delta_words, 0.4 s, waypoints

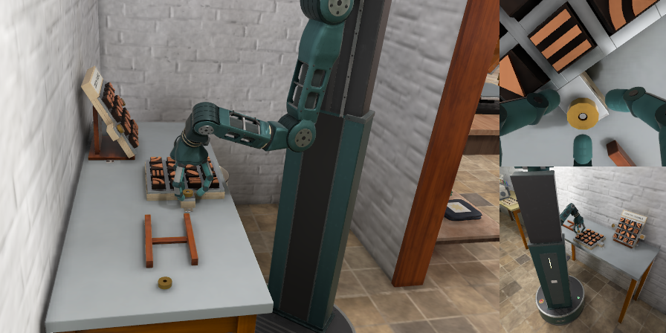R -117 591 1129, 0 100 0, 60 0 -80, 48, tips 0 -32 153, 28 16 153, -28 16 153. Base. Camera 637, 4 41 91, 100 -9 0

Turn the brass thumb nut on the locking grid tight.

R up 2 ccw 13 close 29t500509497i490494496m511493496 B500500500
